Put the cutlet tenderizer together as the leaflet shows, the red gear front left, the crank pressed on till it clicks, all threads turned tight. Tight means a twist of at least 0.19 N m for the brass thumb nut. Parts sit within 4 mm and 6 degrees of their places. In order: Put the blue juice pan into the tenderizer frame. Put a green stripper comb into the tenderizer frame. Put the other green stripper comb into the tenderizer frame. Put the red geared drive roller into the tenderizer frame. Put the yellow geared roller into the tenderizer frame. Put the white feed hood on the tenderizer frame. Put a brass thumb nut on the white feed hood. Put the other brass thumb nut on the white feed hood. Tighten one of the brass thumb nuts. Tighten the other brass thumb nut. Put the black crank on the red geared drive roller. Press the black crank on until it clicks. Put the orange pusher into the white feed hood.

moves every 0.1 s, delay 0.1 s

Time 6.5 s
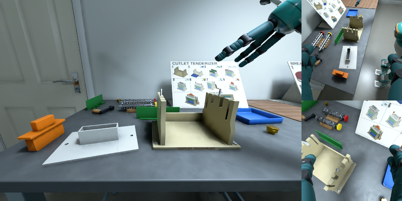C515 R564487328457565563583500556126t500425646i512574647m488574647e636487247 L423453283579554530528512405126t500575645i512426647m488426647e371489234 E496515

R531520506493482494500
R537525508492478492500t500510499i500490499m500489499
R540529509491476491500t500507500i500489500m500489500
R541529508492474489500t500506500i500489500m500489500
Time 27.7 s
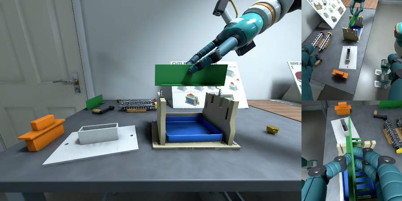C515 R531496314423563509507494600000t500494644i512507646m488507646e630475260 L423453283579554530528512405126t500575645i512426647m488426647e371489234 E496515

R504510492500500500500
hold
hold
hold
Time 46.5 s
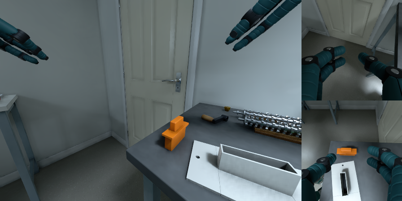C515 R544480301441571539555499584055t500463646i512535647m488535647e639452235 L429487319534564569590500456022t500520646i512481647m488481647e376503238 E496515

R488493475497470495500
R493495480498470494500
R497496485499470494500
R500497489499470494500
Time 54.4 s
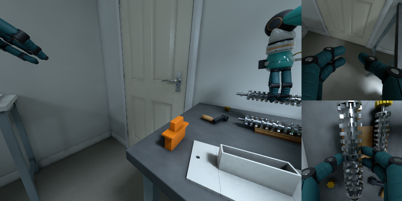C515 R615515338511599491436500423030t500477645i512524647m488524646e621461269 L429487319534564569590500456022t500520646i512481647m488481647e376503237 E496515

R500461500500499500500
R499470500
R499482500
R500492500
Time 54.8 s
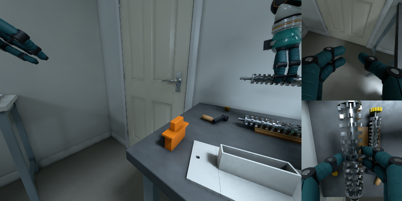C515 R615501338511599492436500423030t500477645i512524647m488524646e619455269 L429487319534564569590500456022t500520646i512481647m488481647e376503237 E496515

hold
R500499500
hold
B497499495
B489496482
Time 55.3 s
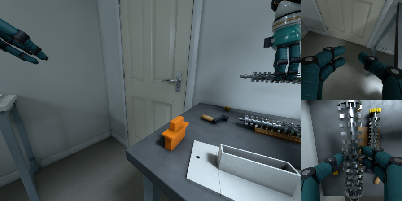C515 R615500338511599491436500423030t500477645i512524647m488524646e619455270 L429487319534564569590500456022t500520646i512481647m488481647e376503237 E496515

B479492464
B470489449
B465488440
B464488439
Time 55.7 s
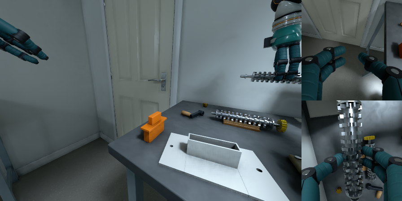C515 R615500338511599491436500423030t500477645i512524647m488524646e616455274 L429487319534565568590500456022t500520646i512481647m488481647e374502236 E496515

B468489446
B476491459
B487495477
hold
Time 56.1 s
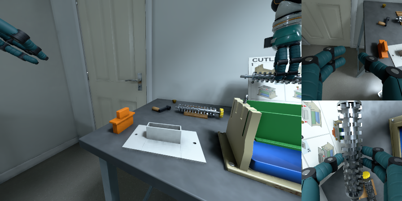C515 R615500338510599492436500423030t500478645i512524647m488524646e617455272 L429487319534564569590501456022t500520646i512481647m488481647e375503238 E496515

hold
Rt500536481m500468486
hold
hold
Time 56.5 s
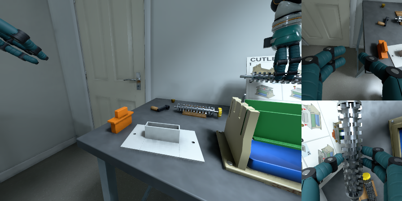C515 R615500338511599491436500423030t500477645i512524647m488524646e619455269 L429488319534565568590500456022t500520646i512481647m488481647e377502237 E496515

hold
hold
hold
hold
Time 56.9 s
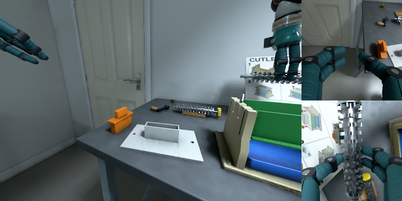C515 R615500338511599491436500423030t500477645i512524647m488524646e619455270 L429487319534564569590500456022t500520646i512481647m488481647e376503237 E496515

hold
E492500
E468500
E435499
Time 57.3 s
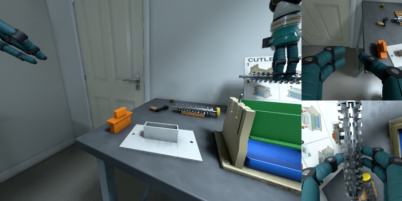C515 R613500340511599492438500422030t500477645i512524647m488524646e618455272 L427487318533564569590500457022t500520646i512481647m488481647e376503235 E495515

E403498
E383498
E380498
E396499
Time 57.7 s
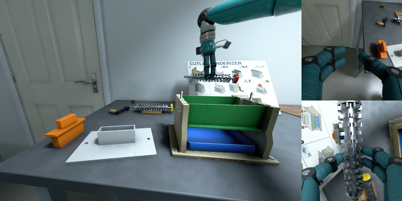C514 R560500374513599497473500404030t500477645i512524647m488524646e591455313 L397488281503564576600500496022t500520646i512481647m488481647e382503185 E472514

E428499
hold
hold
hold
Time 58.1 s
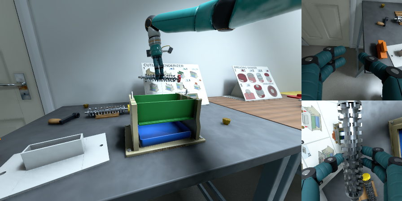C514 R512500384514599501504500400030t500477645i512524647m488524646e560455335 L385488246480564574596500526022t500520646i512481647m488481647e400503150 E455514

hold
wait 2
R500498499500501500500 L501500501500500499500m500499500
R500495495500506500500 L508502506499502496500t500509500i500491500m500491500
R500491490501513500500 L518504513497504492500t500513500i500487500m500486500
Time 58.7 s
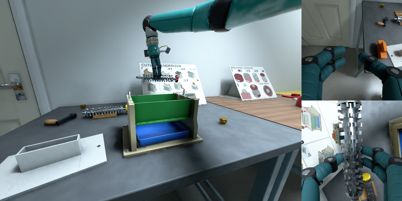C514 R511500384514599501504500400030t500477645i512524647m488524646e559455336 L385488245479565573596500527022t500520646i512481647m488481647e401503149 E454514

R500489485502521499500 L528507520495505487500
R500488481502526499500 L534509525494507483500i500493500
R501489478501529499500 L538509529494508481500e496503538
R501490477501530499500 L539509530495508480500e499506540
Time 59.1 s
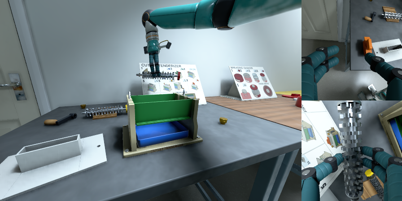C514 R511496378514599499476502403030t500477645i512524647m488524646e562453335 L396491253497571570597484521047t500533646i512469647m488468647e399501159 E454514

R500493477502530499500 L540510530495508480500e501507539
R500495477502530499500 L540511529494508480500e504509537
R500495477501531499500 L540511529495508481500e507510537
R501495477501531499500 L540510529496508481500e510512536
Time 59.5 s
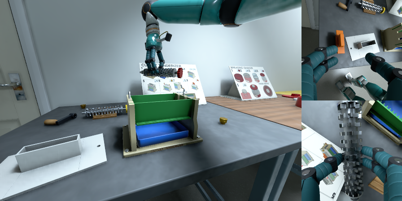C514 R511493368514599495437505423030t500477645i512524647m488524646e566452334 L414495266527574562590457512049t500533646i512468647m488467647e399504176 E454514

R501498477500530498500t500535482m500468485 L540511530495508480500
R501498477500530498500 L539510530495508480500
R500498477500530498500 L539511530496508480500
R500499477500530498500e511495496 L540512529497508480500
